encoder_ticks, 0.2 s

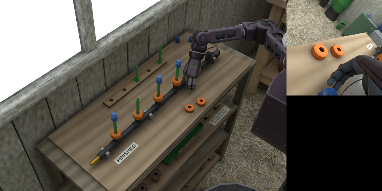R joints 78 42 -87 93 115 -69 -68, 454 -83 920, 0 0 -100, -36 93 0, 24, tips 13 20 104, 20 56 105, 5 56 105, -8 34 56, -18 33 50. Torso joints 663. Base. Camera -67 816 1960, 45 -50 -74, -74 -67 1
2934,2531,1062,3104,3352,1261,1270,24,13,20,104,20,56,105,5,56,105,-8,34,56,-18,33,50,663,0,0,2048

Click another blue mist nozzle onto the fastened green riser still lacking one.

2934,2531,1062,3104,3352,1261,1271,16,13,24,104,20,51,105,5,51,105,-8,34,55,-18,33,50,663,0,0,2048
